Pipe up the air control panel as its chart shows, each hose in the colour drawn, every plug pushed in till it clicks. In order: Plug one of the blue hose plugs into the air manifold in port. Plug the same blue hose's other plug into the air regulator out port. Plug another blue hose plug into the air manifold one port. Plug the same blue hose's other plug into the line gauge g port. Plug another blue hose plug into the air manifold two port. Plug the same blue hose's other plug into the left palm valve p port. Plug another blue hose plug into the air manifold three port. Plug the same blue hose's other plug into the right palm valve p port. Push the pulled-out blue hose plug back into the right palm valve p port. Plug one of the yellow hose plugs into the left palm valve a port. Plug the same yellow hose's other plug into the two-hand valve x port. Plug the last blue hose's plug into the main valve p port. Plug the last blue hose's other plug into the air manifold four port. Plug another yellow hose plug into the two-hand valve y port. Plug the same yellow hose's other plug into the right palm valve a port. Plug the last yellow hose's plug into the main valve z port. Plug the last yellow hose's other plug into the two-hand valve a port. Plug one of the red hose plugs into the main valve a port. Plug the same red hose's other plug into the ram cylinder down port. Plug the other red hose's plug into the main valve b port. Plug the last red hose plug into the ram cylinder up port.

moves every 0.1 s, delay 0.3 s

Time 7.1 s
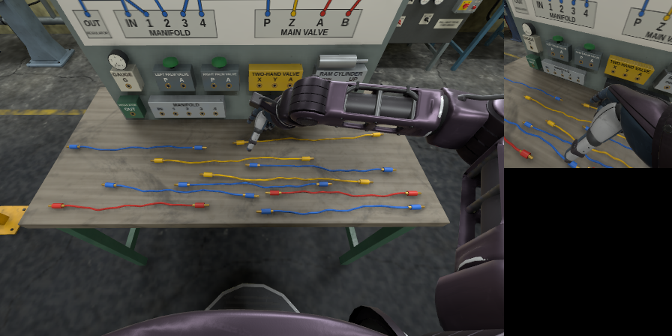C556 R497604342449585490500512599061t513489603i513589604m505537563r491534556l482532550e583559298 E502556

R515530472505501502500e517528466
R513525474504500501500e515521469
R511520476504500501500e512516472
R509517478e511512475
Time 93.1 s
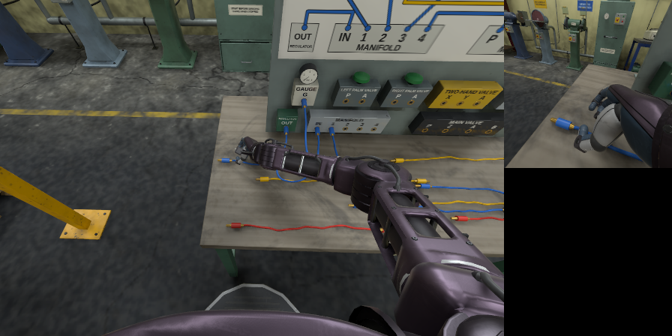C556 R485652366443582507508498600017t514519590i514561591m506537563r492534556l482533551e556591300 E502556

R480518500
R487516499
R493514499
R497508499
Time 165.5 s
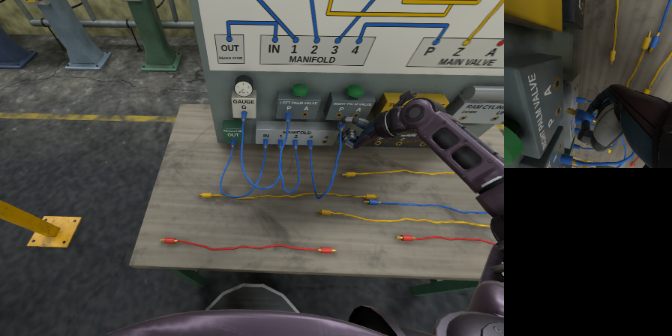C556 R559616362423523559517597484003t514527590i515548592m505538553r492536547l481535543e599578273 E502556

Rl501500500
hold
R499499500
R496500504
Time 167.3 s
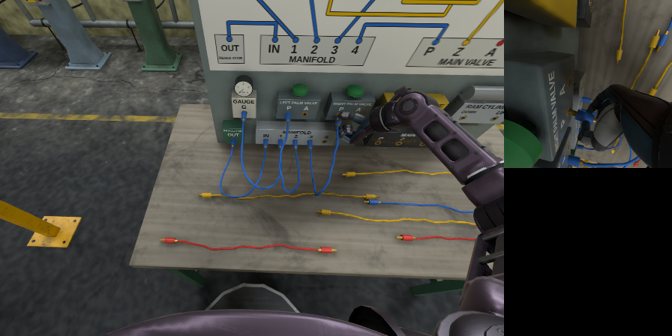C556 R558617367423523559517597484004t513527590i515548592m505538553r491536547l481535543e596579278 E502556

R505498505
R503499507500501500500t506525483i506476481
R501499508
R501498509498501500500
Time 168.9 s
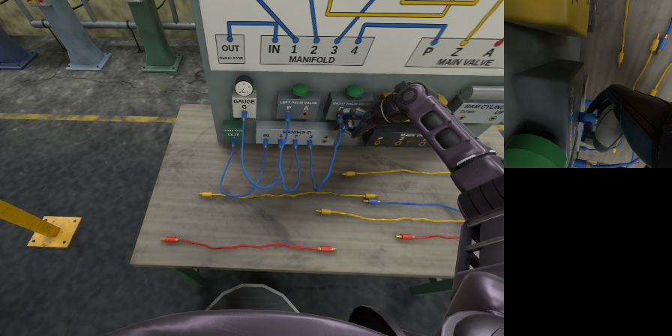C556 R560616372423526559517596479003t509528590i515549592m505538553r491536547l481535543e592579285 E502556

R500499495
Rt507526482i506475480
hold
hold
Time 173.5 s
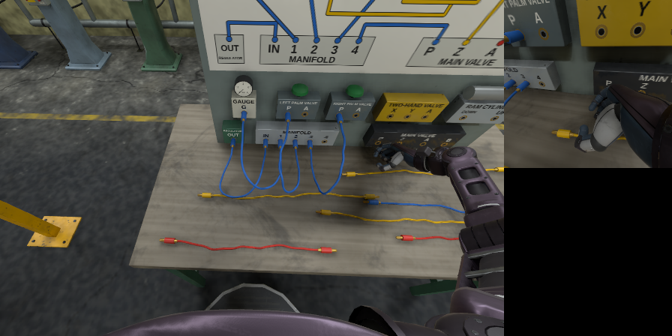C556 R595645352435576501513509599017t514519591i514560591m505536562r491534556l482532551e594590271 E502556

R495504499
hold
hold
R488507498
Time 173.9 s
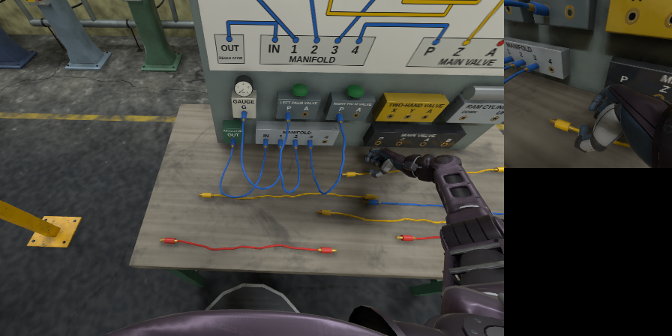C556 R592652352443582502500497600017t514519591i514560591m505536562r491534556l482532551e590594273 E502556

R478514497500501500500
R475518497500502500500e498511490
R480517498
R487516499
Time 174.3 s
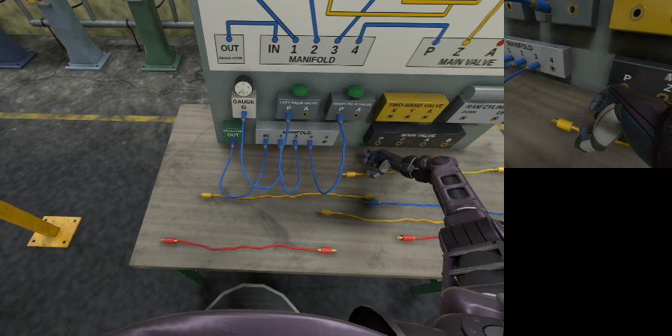C556 R589655352443582502500497600017t514519591i514560591m505536562r491534556l482532551e589595273 E502556

R492514499
R496508499
hold
hold
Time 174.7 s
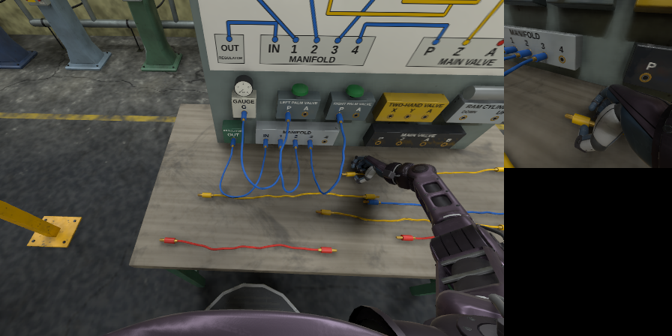C556 R582661352443582503502497600017t514519591i514560591m505536562r491534556l482532551e588599271 E502556

Rt501505500i501495500
hold
Ri501495500
Ri500495500
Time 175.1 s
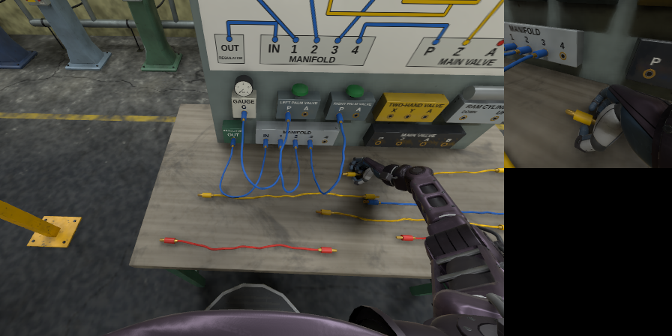C556 R582663352443582503502497600017t514519591i514560591m505536562r491534555l482532551e586600271 E502556

Ri500495500
Rt500498500i500495500
Rt500497500i501495500
Ri501495500
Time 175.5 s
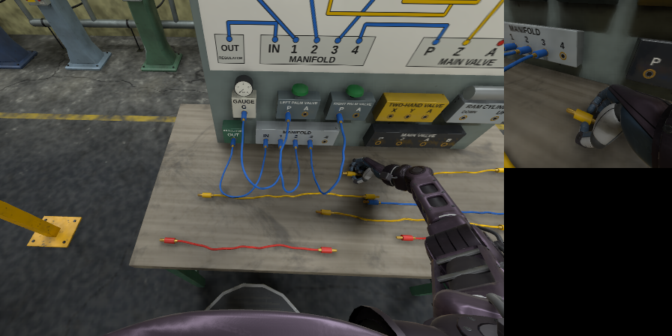C556 R582663352443582503502497600008t514524591i515553591m505536562r491534555l482532551e586600271 E502556

Ri501495500
Rt500506498i500496498l500500499
Rt501517493i502488491m500500498r500500498l500500498
Rt503525487i505481484m500500497
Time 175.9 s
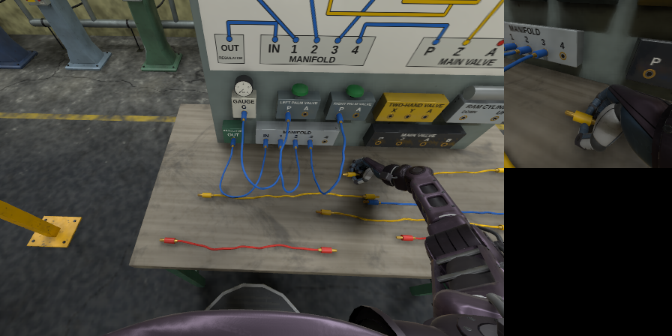C556 R582663352443582503502497600008t514521591i516548592m506536562r491534555l482532551e586600271 E502556

Rt503526485i505479483r500500498l501500498
Rm500500497r500500498l501501498
Rr500500498
Rt504525484i506477482m500500497r500500498l500500498
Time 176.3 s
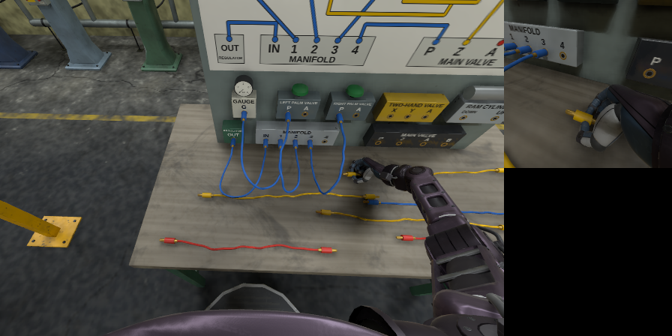C556 R582663351443582503502497600004t514525590i516547591m506536560r491534554l482533549e586600271 E502556

Rt504525483r500500498l500500498
hold
R499496500t504526483i506476481m500500498r500500498l500500498
R497483500
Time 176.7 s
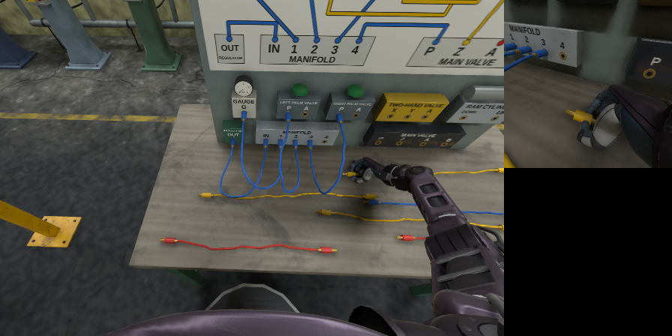C556 R582663351443582503502497600003t514526591i515547592m506537557r492534551l482533546e586600271 E502556

R494468498499500501500m500500498r500501498l500501498
R482462494497499503500
R468463492496498506500
R457467490495497507500i506475480m500501499r500501499l500501499
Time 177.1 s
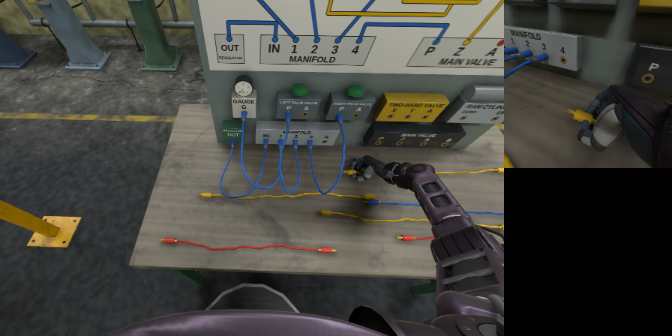C556 R581659352443582503502497600003t514526591i515548592m506537555r492534549l482533544e588599270 E502556

R453468489495496507500e514485492
R450468489495496507500
R450469489495497507500
R450469489495497508500
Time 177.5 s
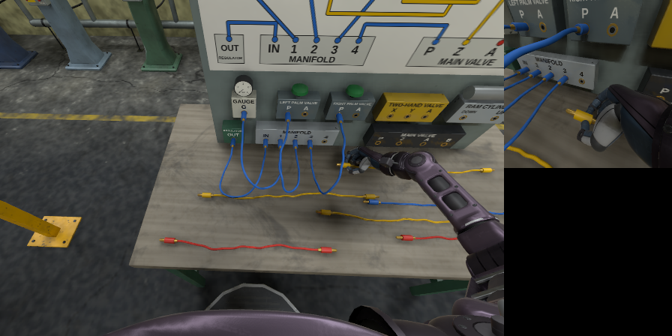C556 R568645348437578497500503600003t514526591i515548592m506537553r492535548l482535543e596593263 E502556

R450469489494496508500
R451469489494496507500
R452471489495497506500
R468480492497498504500
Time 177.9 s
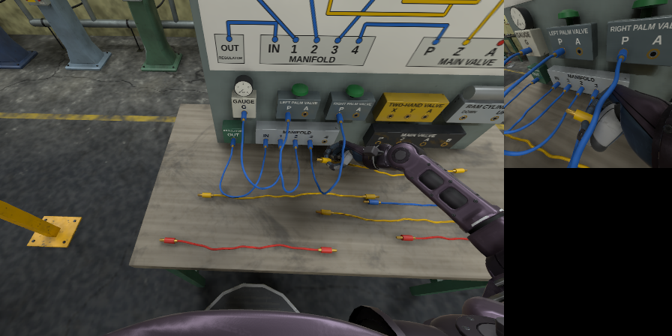C556 R549632344430571489495510599004t514526591i515548592m506537553r492535547l482535543e600588262 E502556

hold
hold
hold
hold
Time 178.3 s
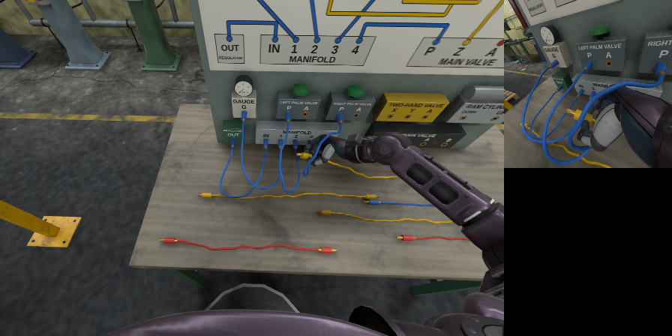C556 R534623340426565483490515598004t514526591i515548592m506537553r492535547l482535543e599587265 E502556

R479488496498499503500
R460476491496498505500
R449469489495497506500
R448468487495496506500
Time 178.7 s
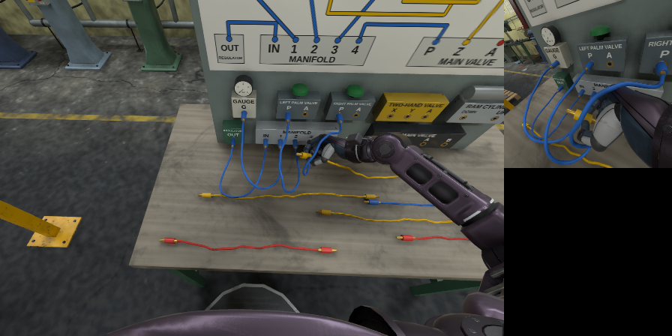C556 R533623340426565482490515598004t514526591i515548592m506537553r492535547l482535543e599587265 E502556

R443465483496496506500
R436462478498495505500e483501524
R493496492501500499500e501500499 B500500500
R507506493504501494500t507513492i507469476r500501499
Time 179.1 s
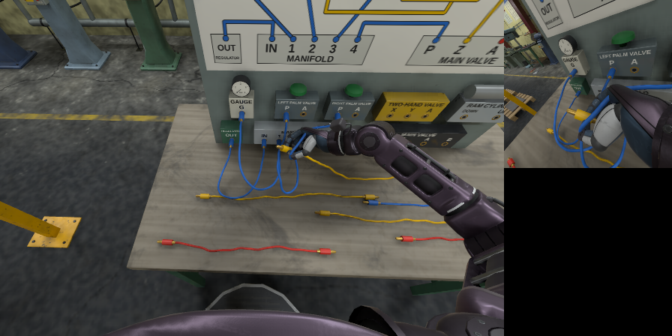C557 R516612336419553474485524596002t513529590i515550593m506537553r492535547l482535543e593588268 E502556

Rt507512496i506476478
hold
R497499500
Rt507514495i506477477
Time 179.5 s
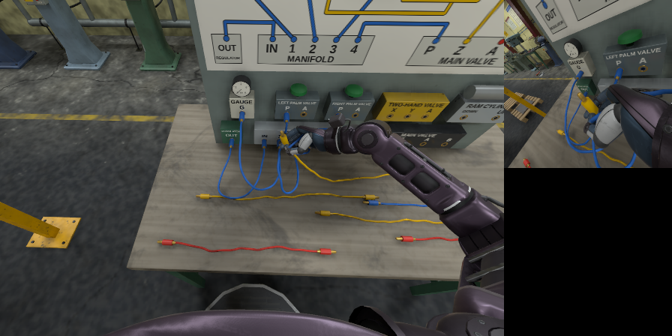C557 R515610337417549473484525595000t511539582i516543592m506539552r492536547l482535543e594589271 E502556

R496498496
R497499497
R498500498
R498500499
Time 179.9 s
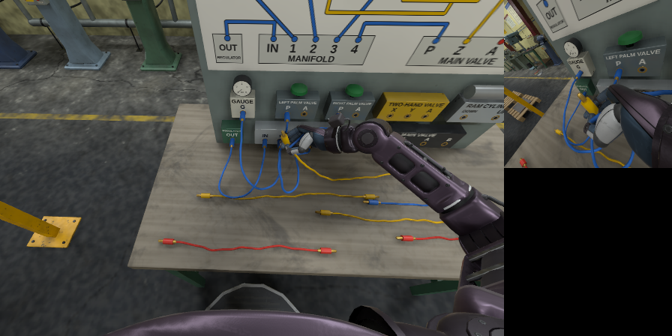C557 R516611337418551473484525596000t512539583i516543593m506539552r492536547l482535542e594589271 E502556

hold
R499500499
R499500499
R499500499
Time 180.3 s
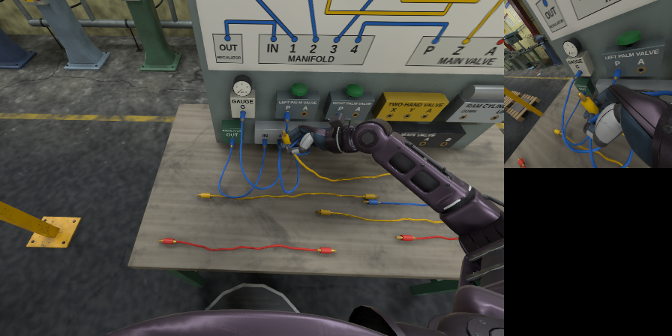C557 R516611338418551473484524596000t512539583i516543593m506539552r492536547l482535542e594589271 E502556

R499500499
hold
hold
hold
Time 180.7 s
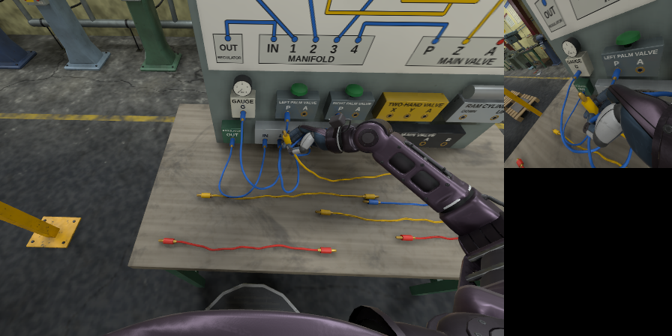C557 R517612338419552474484524596000t512539583i516543593m506539552r492536547l482535542e594589271 E502556

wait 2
R508506500503500497500
R519512501505501494500
R526516501506502493500
R528517502506502493500
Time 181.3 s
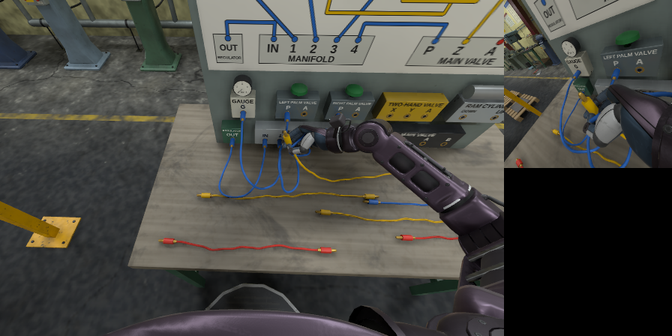C556 R517612338419552474484524596000t512539583i516543593m506539552r492536547l482535542e594589272 E502556

R527518503505501493500
R527518505505501493500
R527518505504502494500
R527517505504502495500
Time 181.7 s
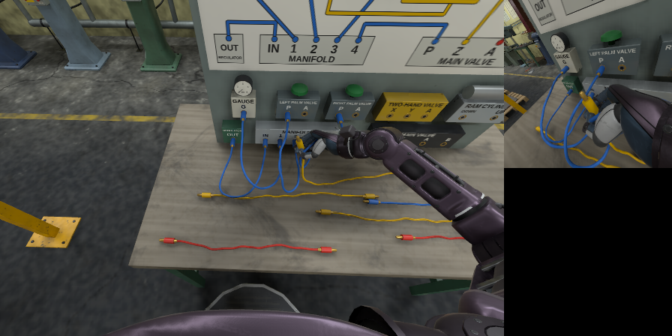C556 R528619340423561480488518598000t513539583i516543592m506539552r492536547l482535542e597588268 E502556

R527516506503501496500
R526515507503501496500
R526516506503502496500
R527517506503502496500
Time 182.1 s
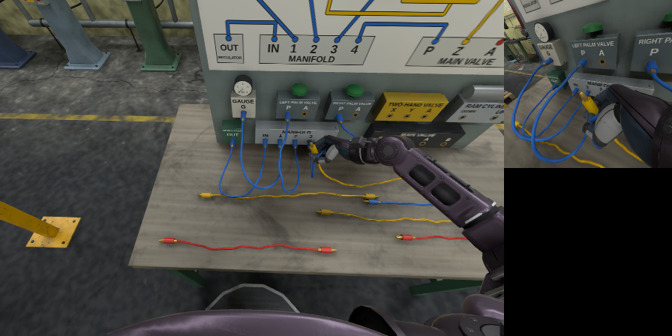C556 R539626342428568485492513599000t513539583i516543592m506539552r492536547l482535542e599588264 E502556

R527516507503502496500
R526516507503501496500
R526516507503501496500
R526516506503501496500
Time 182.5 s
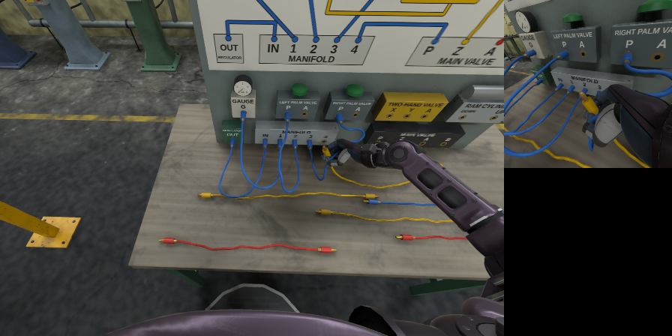C556 R550633344431572490495509599000t513539583i516543592m506539552r492536547l482535542e600589262 E502556

R526516506503502496500
R526516506503502496500
R525515506502502496500
R524514505502502496500
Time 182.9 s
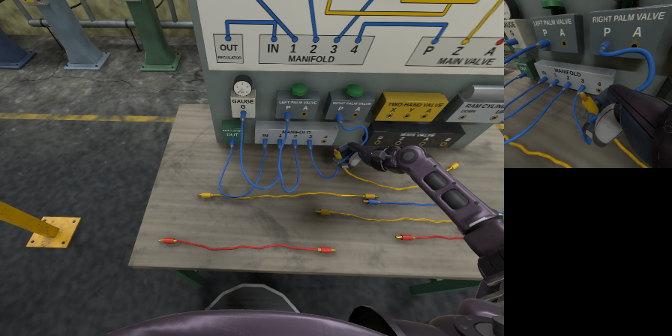C556 R561639347435576494497505600000t513539583i516543592m506539552r492536547l482535542e598591262 E502556

R524512505503502496500
R524510504
R523509503502501498500
R523507503502501498500
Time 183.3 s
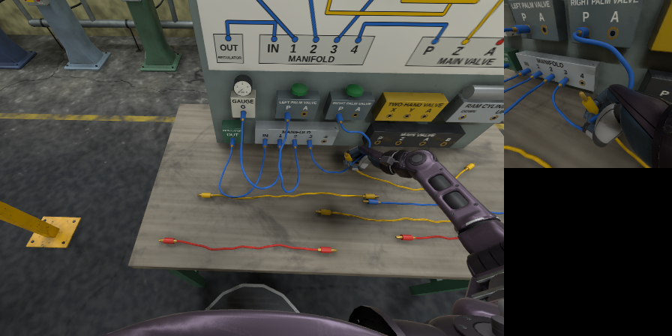C556 R572646349439579498499502600000t513539583i516543592m506539552r492536547l482535542e596593263 E502556

R524507502501502498500
R524507501501502499500
R519506499
R512504498500502502500
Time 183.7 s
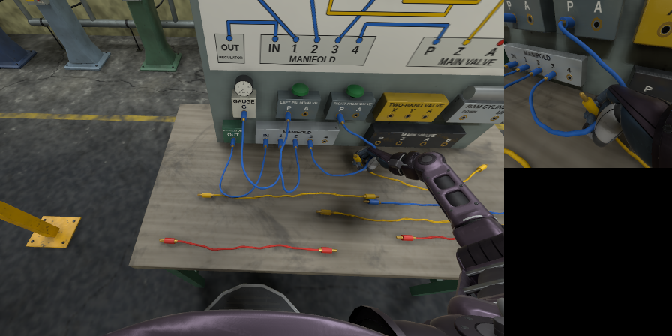C556 R581649351442581501500498600000t513538584i516542592m506538552r492536547l482535542e595595265 E502556

hold
hold
R509503496
hold
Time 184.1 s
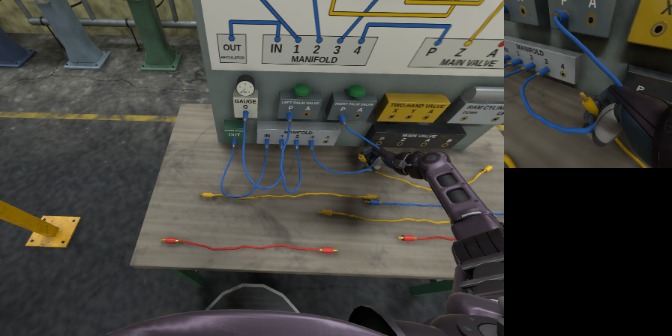C556 R585650352446584502500498600000t513538584i516542592m506538552r492536547l482535542e595595268 E502556

R508504496
R506511496500504506500
R502518495500506505500
R500523494501507505500
R500524494501507505500t505515494i505478478
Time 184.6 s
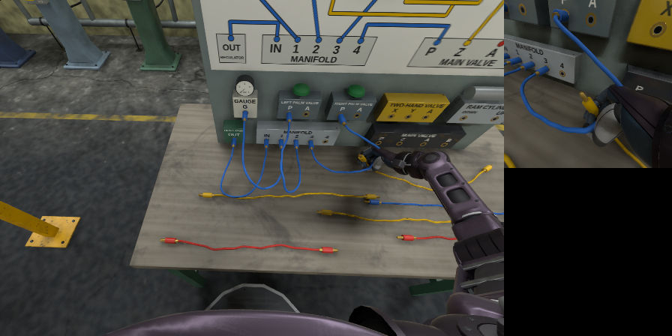C556 R585650352447585502500497600000t513538584i516542592m506538552r492536547l482535542e595594268 E502556

R502520494500506506500t504508504i503484492m500500502r500499501l500500501
Rt501482521i497513513m500499506r500497503l500499502
Rt499458520i497538512r500498507l501498506
Rt497453511i497544505m499499508r500499505l501499504
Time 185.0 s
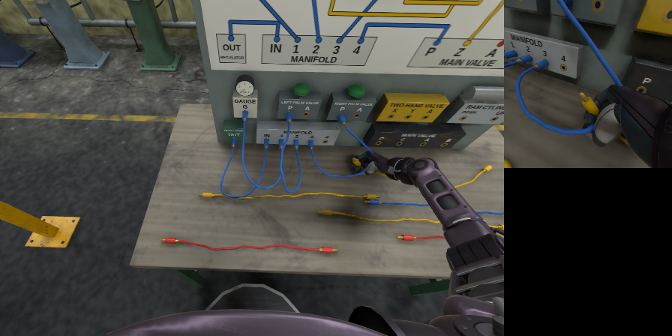C556 R583656353448585506505495600000t513538584i516542592m506538552r492536547l482535542e594598266 E502556

Rt500459496i500532498
Rt502474491i500513497r500500502l500500501
Rt503484493l500500501
Rt502493496r500500502l500500501
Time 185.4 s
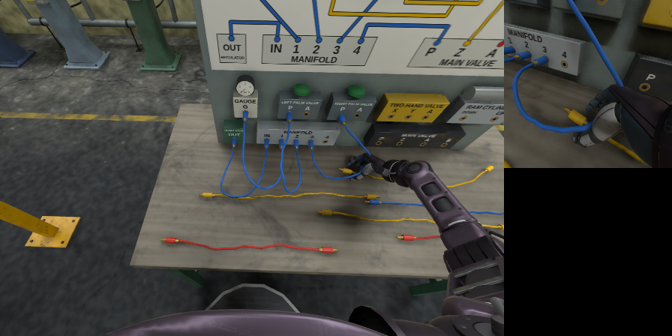C556 R582657353449586507506496600041t512503606i513576607m506537559r492534553l482533547e593598266 E502556

Rt502500500l500500501
Rt501504502l500500501
Rt500507503
Rt499508504
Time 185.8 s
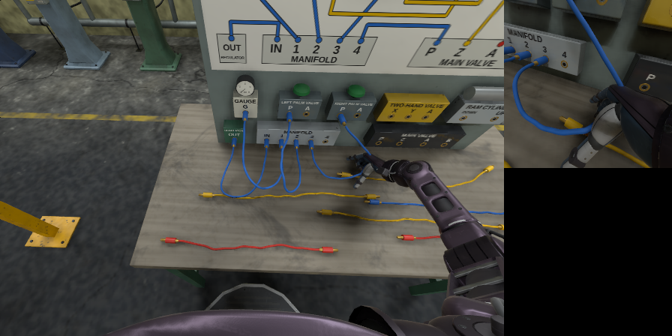C556 R582657353449586507506496600074t514477597i513589604m505537562r492534555l482533548e593598266 E502556

Rt499508504l500499501
Rt499508503
R507500494499502509500t499506502e502499497
R505490493499502511500t500505501
